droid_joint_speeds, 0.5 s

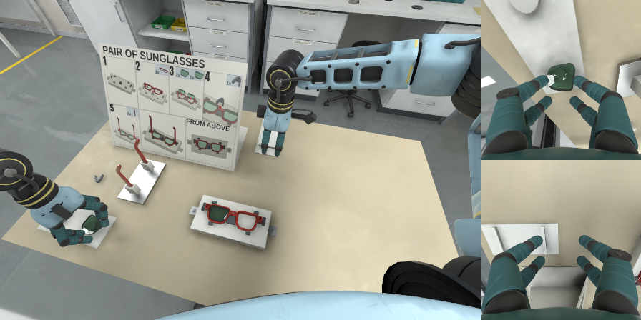R joints 108 37 -120 96 -77 71 76, 496 -168 76, 0 0 -100, -92 40 0, 52, tips 19 -34 131, 19 34 131, -19 34 131, -19 -34 131. L joints 100 85 -117 119 -83 77 -11, 340 320 30, -18 -19 -97, 73 -69 0, 35, tips 18 25 131, 19 -26 131, -19 -22 130, -19 22 130. Torso joints 724. Base. Camera 125 -11 534, 57 -10 -81, -16 -99 0

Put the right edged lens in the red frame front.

[0.00, 0.00, 0.00, 0.00, 0.00, 0.00, 0.00, 0.53, 0.000, 0.000, 0.000, 0.000, 0.000, 0.000, 0.000, 0.000, 0.000, 0.000, 0.000, 0.000, 0.08, 0.05, 0.10, 0.04, 0.07, 0.16, 0.02, 0.82, 0.000, 0.000, 0.000, 0.000, 0.000, 0.000, 0.000, 0.000, 0.000, 0.000, 0.000, 0.000, 0.000, 0.000, 0.000, 0.000]
